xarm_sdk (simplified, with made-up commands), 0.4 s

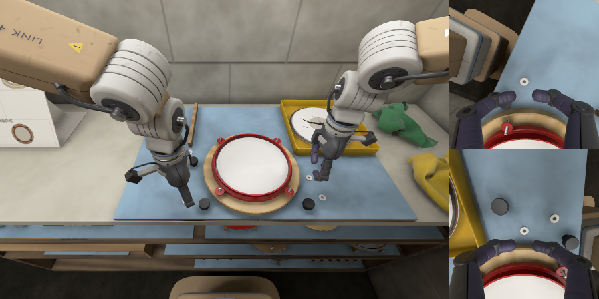R 410 -241 58, 0 0 -100, -98 18 0, 22, tips 0 -20 130, 0 19 131. L 338 103 59, 0 0 -100, 87 50 0, 22, tips 0 20 130, 0 -19 131. Base. Head 0 49. Camera 108 -1 484, 66 0 -75, 0 -100 0
right.set_servo_cartesian([409.6, -241.3, 58.3, 179.8, 0.0, -100.3])
right.set_gripper_position(149)
right.move_thumb(0.0, -19.7, 129.8)
right.move_index(0.0, 19.1, 130.9)
left.set_servo_cartesian([338.1, 102.7, 59.1, 180.0, -0.1, 119.8])
left.set_gripper_position(151)
left.move_thumb(0.0, 19.9, 130.0)
left.move_index(0.0, -19.0, 130.6)
base.move(0.0, 0.0, 0.0)
head.move(0.1, 48.7)

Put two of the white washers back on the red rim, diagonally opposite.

right.set_servo_cartesian([408.9, -240.8, 43.0, 180.2, 0.0, -96.9])
right.set_gripper_position(148)
right.move_thumb(0.0, -19.3, 129.9)
right.move_index(0.0, 18.7, 131.0)
left.set_servo_cartesian([337.7, 102.4, 42.2, 180.1, -0.3, 117.1])
left.move_thumb(0.0, 19.5, 129.7)
left.move_index(0.0, -19.0, 130.3)
base.move(-0.1, -0.2, 0.0)
head.move(0.2, 48.8)
